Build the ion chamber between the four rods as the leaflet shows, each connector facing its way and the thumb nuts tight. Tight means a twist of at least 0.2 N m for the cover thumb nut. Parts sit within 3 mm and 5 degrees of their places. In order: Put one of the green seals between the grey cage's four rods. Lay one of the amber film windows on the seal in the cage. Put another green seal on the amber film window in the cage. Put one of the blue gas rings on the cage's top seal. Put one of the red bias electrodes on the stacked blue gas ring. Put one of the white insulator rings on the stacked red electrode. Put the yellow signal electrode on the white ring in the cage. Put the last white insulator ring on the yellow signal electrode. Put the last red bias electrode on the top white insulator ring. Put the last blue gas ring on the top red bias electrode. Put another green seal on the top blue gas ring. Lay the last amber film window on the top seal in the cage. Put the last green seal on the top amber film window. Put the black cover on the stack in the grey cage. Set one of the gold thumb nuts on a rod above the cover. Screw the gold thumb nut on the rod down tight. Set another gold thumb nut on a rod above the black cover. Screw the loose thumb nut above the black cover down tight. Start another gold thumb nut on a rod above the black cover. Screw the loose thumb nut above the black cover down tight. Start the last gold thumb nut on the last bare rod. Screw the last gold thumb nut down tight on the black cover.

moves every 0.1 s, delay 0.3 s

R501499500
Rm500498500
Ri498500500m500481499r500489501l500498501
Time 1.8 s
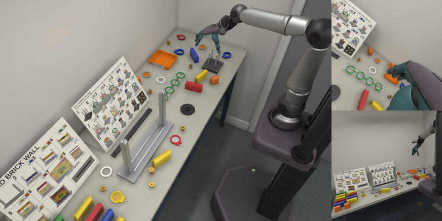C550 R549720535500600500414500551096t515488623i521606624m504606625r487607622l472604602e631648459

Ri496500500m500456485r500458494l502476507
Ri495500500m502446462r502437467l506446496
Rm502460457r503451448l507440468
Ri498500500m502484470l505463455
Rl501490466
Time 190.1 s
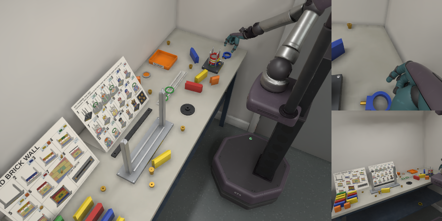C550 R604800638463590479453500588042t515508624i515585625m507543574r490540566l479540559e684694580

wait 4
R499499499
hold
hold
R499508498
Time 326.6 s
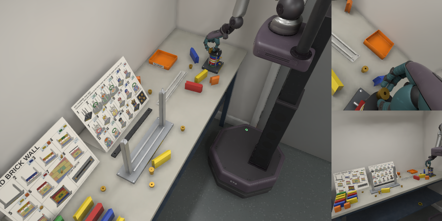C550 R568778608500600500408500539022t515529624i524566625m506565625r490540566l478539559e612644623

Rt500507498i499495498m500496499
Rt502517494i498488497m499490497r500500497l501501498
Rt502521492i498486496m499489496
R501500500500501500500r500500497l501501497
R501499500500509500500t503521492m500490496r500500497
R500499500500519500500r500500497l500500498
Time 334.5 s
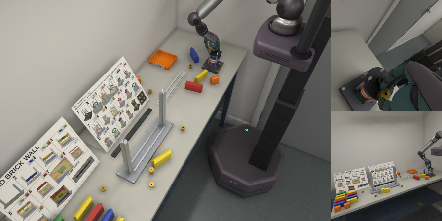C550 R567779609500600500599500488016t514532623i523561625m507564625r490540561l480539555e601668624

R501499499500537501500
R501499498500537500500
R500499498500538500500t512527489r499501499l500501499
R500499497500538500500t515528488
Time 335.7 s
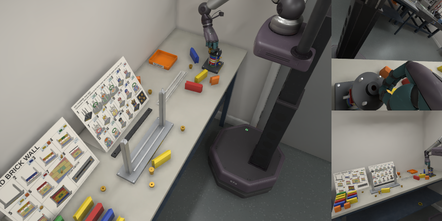C550 R569779609501600499531499405000t525550617i522555623m508562624r490542556l478542551e623672631

Rm498481492
hold
R493500501501501501500t495514493i499484493
Rm495481491
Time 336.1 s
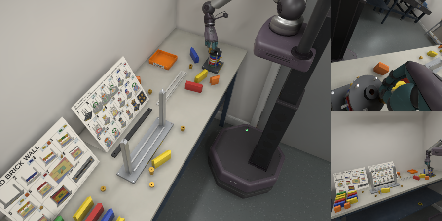C550 R570779608501600499513499401000t525550618i522557625m509562626r490543556l478542551e629672631

hold
R494500502t497513494i496484494m497482492
Rt495504498i496490496m500488494r500499502l500499501
Rt492487504i498501499m501500498r500499504l501498505
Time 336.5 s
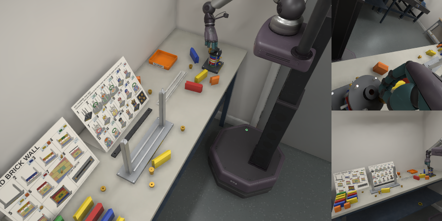C550 R569779608501600499512499401000t526550619i525557625m507562626r490543556l478542551e629672631

Rt490475506i499511500m500508499r500498508l500499506
Rt490474506i500511500m501509500r500499505l501498507
Rt488470507m500508501l500499504
Rt483467506m500503500r500500502l500499503
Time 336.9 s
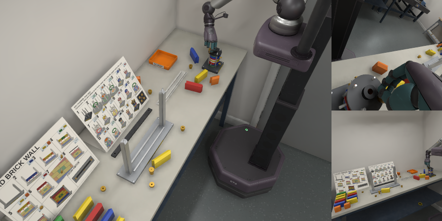C550 R569779608501600499512499401000t528549618i524559625m506562625r490541559l479540554e629672631

Rt481465506l500500501
Rt479462505i499501500m500499500r500500502
Rt493491500r500500502
R501497499t503509500
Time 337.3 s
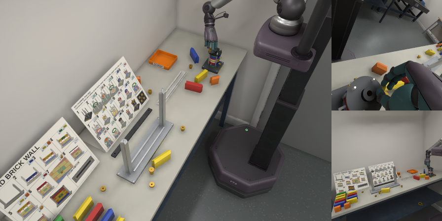C550 R569778608500600500511500401022t523533622i524569625m506570625r490540564l478539559e629672632

R502486498t506514500
R500477495500501500500t505507500i500503500m500503500
R494476480500505500500t503502500
R488481462500511500500t501500500
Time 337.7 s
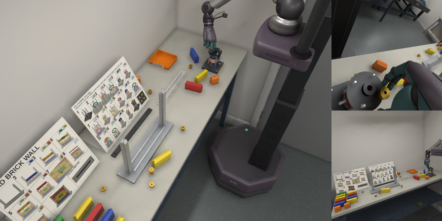C550 R568779609500600500512500401038t511517625i523569625m506569625r490540566l479539559e629672632

R482492444500517500500
R479499435500523500500
R478505430500527500500
R478508429500530500500
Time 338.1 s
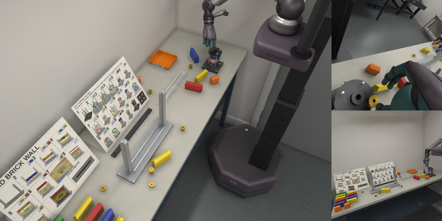C550 R565772603500600500505500400036t515521625i523572625m506572625r490540566l479539559e630667631

R477510428500532501500
R477511428500533501500
R477512428499533501500
R477513428499531501500
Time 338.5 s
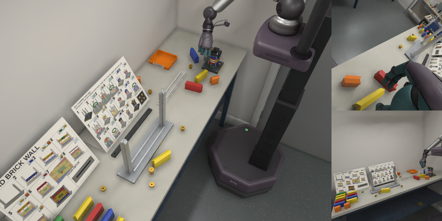C550 R558774582501600501478501403036t515521625i523572625m506572625r490540566l479539559e625665631

R477513428500528501500
R477513428500524501500e397473434
R477512429500519501500e397477416
R477512429500514502500e407485406
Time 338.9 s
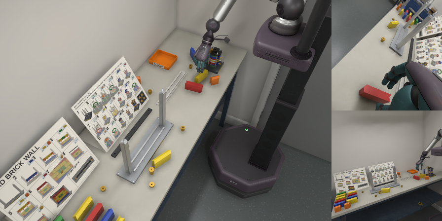C550 R550778560501600500446501416036t515521625i523572625m506572625r490540566l479539559e608661626

R477512429500509502500e422492405
R477512429e437498406
R477512430501501501500e451503413
R477512430500497501500e463508422
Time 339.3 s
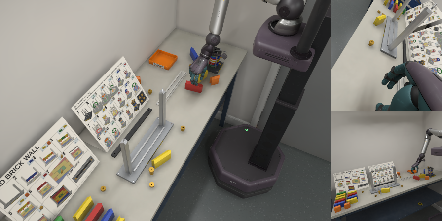C550 R542782538501600500430500428036t515521625i523572625m506572625r490540566l479539559e576654604

R478513430500495501500e471510425
R478513430500494500500e477511425
R477514429500495500500
R477515430500496500500
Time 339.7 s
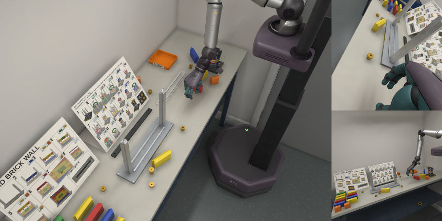C550 R534786516500600500429500429036t515521625i523572625m506572625r490540566l479539559e558654577

R477517435500498501500
R479518443500501501500
R482519459500503501500
R487519475500504501500
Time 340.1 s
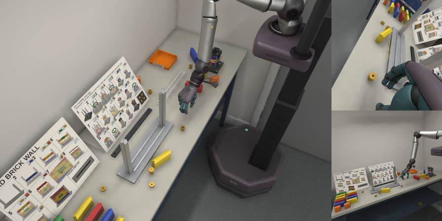C550 R526791495501600500433501425036t515521625i523572625m506572625r490540566l479539559e551658555

R492514489
hold
hold
hold
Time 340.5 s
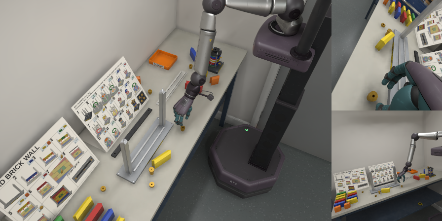C550 R520797482500600500431501427036t515521625i523572625m506572625r490540566l479539559e550664539

hold
R502507499
R503516499
R504523499
R504525499
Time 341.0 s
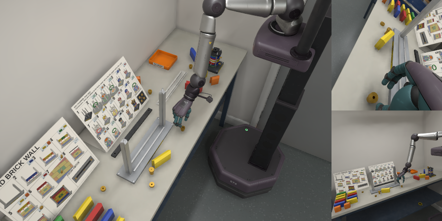C550 R519799482500600500431500428036t515521625i523572625m506572625r490540566l479539559e550666537

R503523500
R502520500e501520497
R501513501e501513497
hold
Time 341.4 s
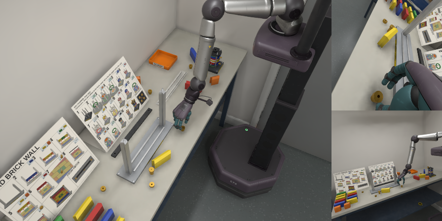C550 R520805481500600500431500428036t515521625i523572625m506572625r490540566l479539559e550672536

hold
Rt500506500i500495500m500495500
hold
Rt500506500i500495500m500495500
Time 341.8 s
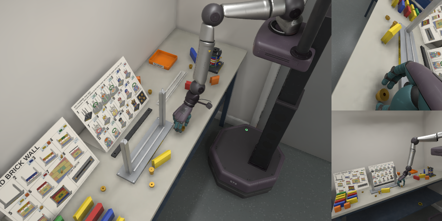C550 R520810481500600500431500428036t515521625i523572625m506572625r490540566l479539559e550677535

Rt500505500i500495500m500495500
Rt500505500i500495500m500495500
Rt500505500i500495500m500494500
Rt500500499i500499500m500497500
